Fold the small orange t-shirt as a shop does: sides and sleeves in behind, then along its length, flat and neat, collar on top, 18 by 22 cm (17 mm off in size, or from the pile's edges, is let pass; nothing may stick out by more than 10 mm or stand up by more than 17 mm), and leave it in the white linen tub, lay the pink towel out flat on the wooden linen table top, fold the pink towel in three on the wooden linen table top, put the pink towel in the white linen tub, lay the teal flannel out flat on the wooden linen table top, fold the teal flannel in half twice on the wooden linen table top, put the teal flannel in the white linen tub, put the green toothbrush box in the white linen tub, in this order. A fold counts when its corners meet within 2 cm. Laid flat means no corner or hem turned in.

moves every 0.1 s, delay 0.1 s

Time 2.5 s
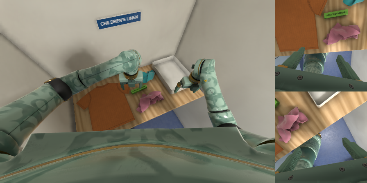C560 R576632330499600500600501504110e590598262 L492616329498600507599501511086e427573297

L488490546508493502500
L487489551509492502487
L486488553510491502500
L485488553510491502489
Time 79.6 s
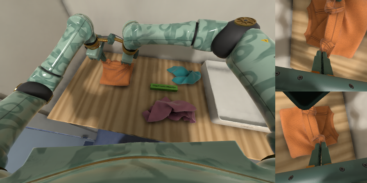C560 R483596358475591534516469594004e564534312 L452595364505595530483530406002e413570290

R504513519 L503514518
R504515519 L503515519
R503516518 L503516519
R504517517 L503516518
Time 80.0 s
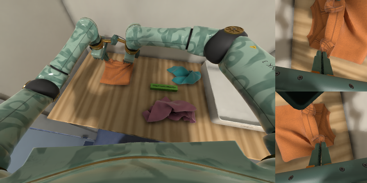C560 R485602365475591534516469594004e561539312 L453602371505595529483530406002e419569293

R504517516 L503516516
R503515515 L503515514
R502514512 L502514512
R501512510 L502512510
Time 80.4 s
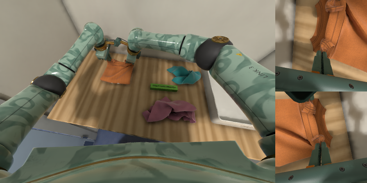C560 R486610373475591534516469594004e556544311 L454609379505595529483530406002e425568296

R501511508 L501510508
R501509506 L501508506
R501507504 L500507505501500500500
R501505503 L501506503
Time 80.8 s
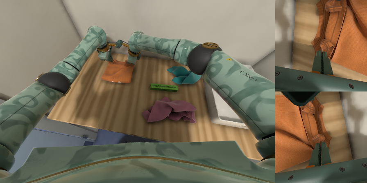C560 R486615376475591534516469594004e552548310 L455614383505595530483530406002e429566298

R501503502 L501503502
hold
hold
hold
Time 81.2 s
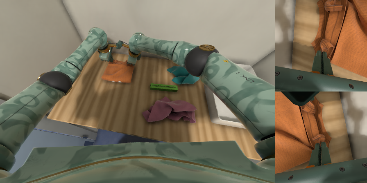C560 R487616378475590534516469594004e551549309 L455616384505595530483531406002e430566298

R500501498 L499501498
R499502496 L499502497
R499502495 L500502497
R499502495 L500502498
R499502495 L500502498
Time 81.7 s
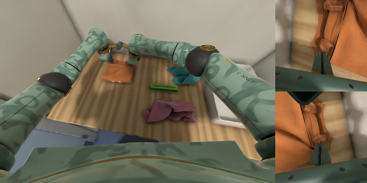C560 R486617376475590535516469594004e552549309 L455616383505595530483531406002e429567297

R499502495500500500512 L500501497500500500514
R500500497
R500498498500500500528 L500498499500500500525
R500497498 L499497498
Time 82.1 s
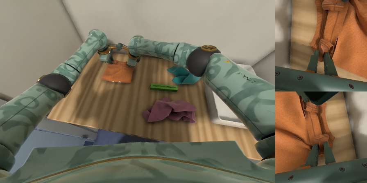C560 R486618375475590535516469594016e553549309 L455617382505595530483531406016e429568297

R500497497 L499497497
hold
L500499499
hold
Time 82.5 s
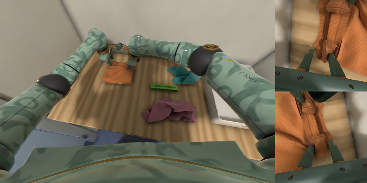C560 R486617374475590535516469594040e554549310 L455616382505595530483531406041e428568297

R499499499
hold
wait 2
R500496499 L500495499
R500492499 L500491499
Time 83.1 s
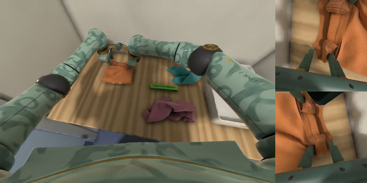C560 R486617374475590535516469594040e554549310 L455616381505595530483531406041e428568297

R500489500 L500489499
R500489499 L500489499
R500493497 L500493497
R499497494e504494501 L499497493
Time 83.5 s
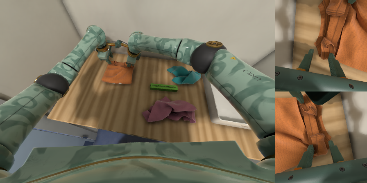C560 R486612374475590535516469594040e555547310 L455612381505595530483531406041e427567297

R498499491 L498499488
R498499488 L497499484
R498499488 L498500485
R498499490 L498500488
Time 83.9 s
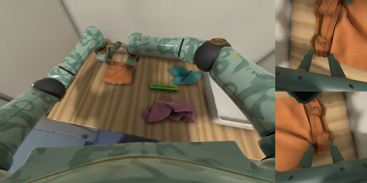C560 R485612370475590535516469594040e557545311 L454612376505595531483531406041e423570294

R499500494 L499500493
hold
L500499499
hold
R500499499499500500493 L500499499500500500493
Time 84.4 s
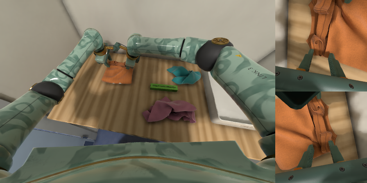C560 R485612368475590535516469594040e558545311 L453612374505595530483531406041e421572292

R499499496498500501500 L501500496498500500500
R498500492496500501482 L501501492496500501482
R497501489494500501500 L502501489494500501500
R496501488492500502486 L502502487492500501486
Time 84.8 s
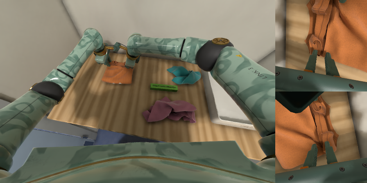C560 R484612366474591532517472595021e558545311 L454612372505596528483528405021e421572292

R497502488490500502500 L502504488490500502500
R497503490490500502500 L502506490489500502500
R498505494493500501500 L501507493
R499508497 L500508497498500501500
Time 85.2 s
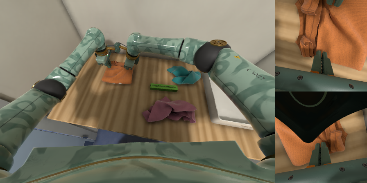C560 R483613362472594519517485597003e557546311 L454614367503599514483514403004e424571294

R500509499 L500509499
R501510500 L500508500
R501509500 L500507500
R500507499 L500506499
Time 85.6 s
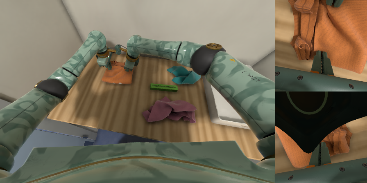C560 R483617361472594517517488598003e556549310 L454618367502599512483512402004e425571294

R500504499
hold
R500500500
hold
hold
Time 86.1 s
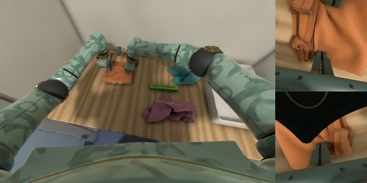C560 R483619361472594517517488598003e555550310 L454619367502599512483512402004e425572293

hold
R500501500 L500501500
R500502500500500500511 L500502500500500500510
R500501502 L501501502
R501500504500500500517 L501500504500500500512
R501500505 L501500506
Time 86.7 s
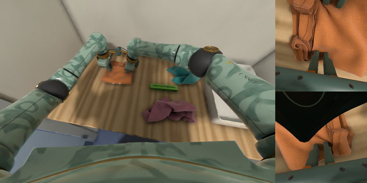C560 R483620362472594517517488598014e555550310 L455619367502599512483512402014e425572294

R501500506500500500512 L501500506500500500512
R501499507 L501500506
R501500507501500500512 L501500506500500500512
R502500507 L501499507
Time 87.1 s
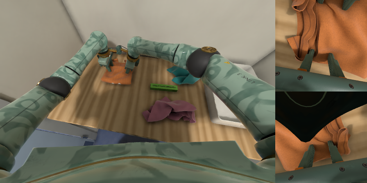C560 R483619364471594516517488598037e553550309 L455619370502599512483512402037e427570296

R502500507500500500512 L501500507500500500512
R501499507 L501500507
R501500506501500500512 L501500507501500500512
R502500507 L501499507
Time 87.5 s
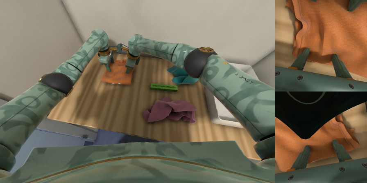C560 R484619367471594516517489598061e551551309 L455619372502599511482511402061e430567298

R502500507500500500512 L502500507501500500512
R501499507 L502500508
R501500507501500499511 L501500507501500500511
R501500507501500499500 L501499507
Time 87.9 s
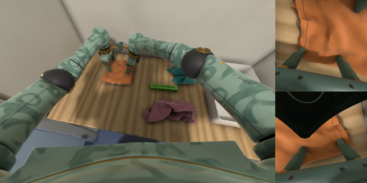C560 R484619370471594516517489598085e548551308 L456619375502599512482512402086e433564300

R501500506501500500508 L501499506501500500508
R501500506 L501500506
R501500505 L501500505
R500500503
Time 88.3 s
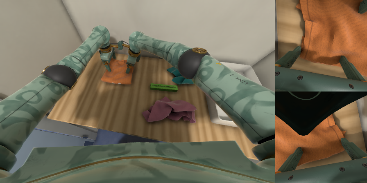C560 R485619372471594517517488598104e545550308 L456618378502599512482512402105e436561302

hold
hold
hold
hold
R500497500 L500498501
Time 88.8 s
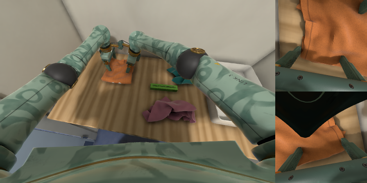C560 R485618373471594517517488598104e544550308 L457618379502599512482512402105e437560302

R500494500 L500495501
R500492500 L500492500
R499491499500500500500 L500490498
R499489498 L500489497500500500500
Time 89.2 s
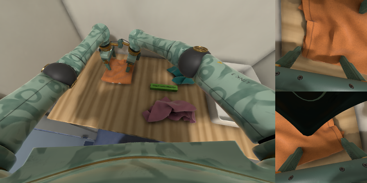C560 R485616373471594517517488598104e545549308 L456616379502599512482513402105e437559302

R499489497500500500496 L500490497500500500496
R500490496 L499490496
R499490493500500500489e511492504 L499490493500500500488
R498490487 L498490488
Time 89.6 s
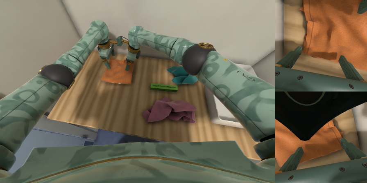C560 R485612372471594517517488598089e548547309 L456611377502599512483513402089e434560301

R498491481500500500488 L496491481500500500489
R498492473 L493493473
R497493466500500500490 L491493467500500500490
R496494461 L489494462
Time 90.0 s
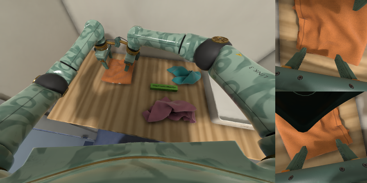C560 R484608362472594518518487598067e557544311 L454608368502599513483514402067e426567297

R495495458500500500493 L489495459499500500492
R496496458e514490501 L489496459
R496497461500499500494e510490501 L489498461499500499495
R496498464 L490499465
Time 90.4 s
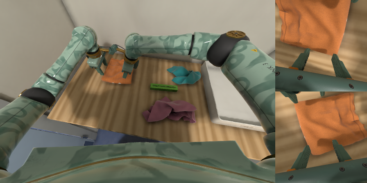C560 R482606345472594519518486597054e565541312 L449606351502599514483514403054e413574287

R497499468500500500496 L491499469499500500496
R497499472 L493499473
R497500476 L494500476
R498500485 L496501485
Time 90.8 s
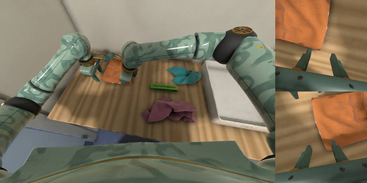C560 R481606332471594519518486597050e567538312 L446605339502599515483515403050e402575279

hold
hold
hold
hold
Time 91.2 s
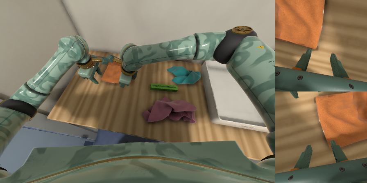C560 R481606330471594519518486597050e567538312 L445605336502599514483514402050e399575277

hold
R501501503500499499500 L502501502500500499500
R502503506501499498500 L504503504501499498500
R502506509502499497500 L505506506502498497500
R503507512502498496500 L505508508502498497500e511512496
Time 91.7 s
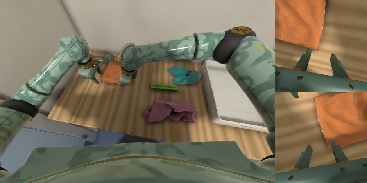C560 R481607331473594519516485598050e567538312 L446606337504599514484515402050e400576277

R504509515502498495500 L506509510503498496500
R504509516503498495500 L508510511503498496500
R503509514503498495500 L508509510503497496500
R503508513502498496500 L506508509503497497500
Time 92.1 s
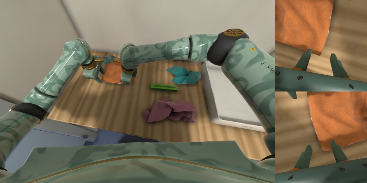C560 R482611337478595521512481597050e563540312 L449610342509598518487519403050e405581276

R503506510502498497500 L505506507503499498500
R502504507502499498500 L504504505502499498500
R501502504 L503502503
hold
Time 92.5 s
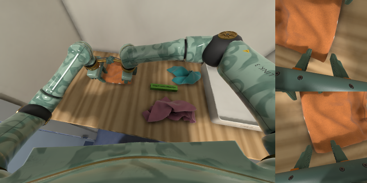C560 R483614342482596523509478597050e561541312 L451613345512597521491522403050e408583275

hold
L500499499
hold
R500502499 L500502499
R500505498499500500500 L500505500499500500500
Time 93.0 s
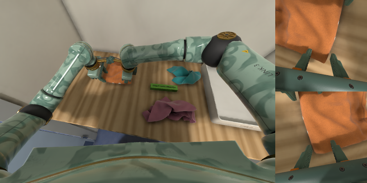C560 R483614342483596524509477597050e561541312 L451614345512597522491523403050e408584275

R500508497 L500508501
R500509497499500500500 L500509501499500500500
R500510498499500500500 L501510500499500500500
R500510499499500500500 L500509500499500500500
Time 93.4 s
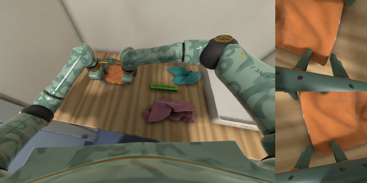C560 R483618341483596522509479597050e560543311 L451617346512597520491521403050e409584275

R500508500499500500500 L500507501
R500506500 L500505501499500500500
R500504500499500500500 L500504500
R500503501 L500502499
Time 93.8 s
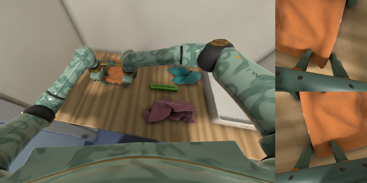C560 R483621341483596521509480598050e560546311 L451621346512598518491519402050e410585275

L501502499
hold
hold
R500501502502500500495 L501501501501500500495
R500501503503500500489 L501501502502500500489
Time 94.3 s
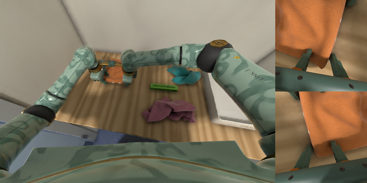C560 R483621342483596520509481598050e559546311 L451621346512598518491519402050e410585275

R500501504503500500500 L501501503503500499500
R500500504504500500492 L500500503504500499492
R500500504505500500500 L500501504504500499500
R500500504505500500494 L500500504505500500494
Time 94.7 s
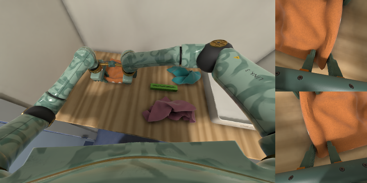C560 R483621343483595524509477597032e559546311 L451621347513597522491523403032e410586274

R500500504506500499500 L501500504506500500500
R500500503506500499495 L501500504507500499495
R501500504507500499500 L500501504507500499500
R501500503508500499495 L500500503507500499494
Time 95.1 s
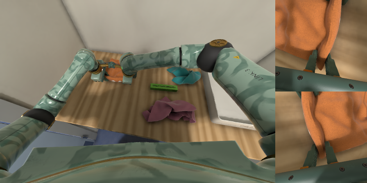C560 R483621345484593532508469595022e559546311 L452621349513594530491531405022e409587272

R501500504508500499500 L500501503508500499500
R500500503506500500493 L500500503507500499494
R500500503504500500500 L500500503504500500500
L500500502
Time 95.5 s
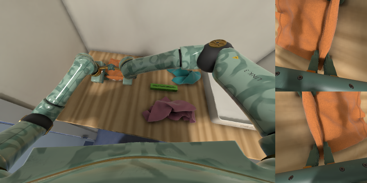C560 R484621346484589542508459591013e559546311 L452620350514591540492541409014e408589268

R500500501
R500500500500500500493 L500500501500500500493
R500500500500500500493 L500500501500500500493
R501501500499500500495 L500501500500500500494
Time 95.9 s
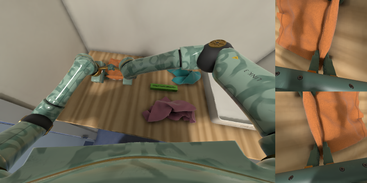C560 R484621346484589544508457590010e559546311 L452620351514590541492542410011e408589268

R500501500499500500495 L500501499500500500494
R500501500500500500495 L500501499500499500495
Le503503499
hold
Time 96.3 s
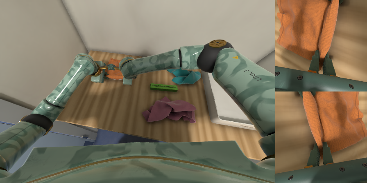C560 R484621347485589543508457590010e559546311 L452620351514590541492543410011e408589268

hold
L500501500
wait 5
R500499500499500500500 L500499500499501500500
R501497501e499494501 L500496501
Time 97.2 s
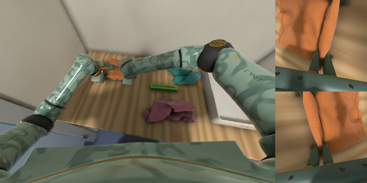C560 R484621347485589544508457590010e559546311 L452620351514590541492543410011e408590268

R501495502498501500500 L500494501499501500500
R501492502 L501493501498501500500
R501490502498501500500 L501491501
R501489502 L501489502498501500500
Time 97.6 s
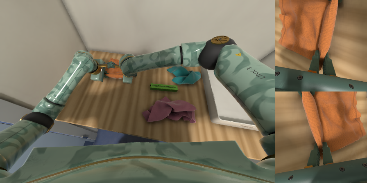C560 R484618347485590542509459591010e559544311 L452618351515591539491541409010e409588269

R501487502498501500500 L501486503498501501500
R502484503498502501500 L501484503498501500500
R502482504497502500500 L501482503497502500500
R502480503496502500500 L501480503496502500500
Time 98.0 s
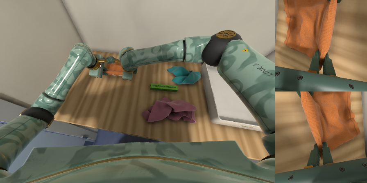C560 R485612349485591539511462592009e560540312 L452612353515592536489538408010e409586273

R502479503496502500500 L502479504496502500500
R502478502496502500500 L502478504496502500500
R502478502496502499500 L502478503495502500500
R502478502496502499500 L502478503496502500500
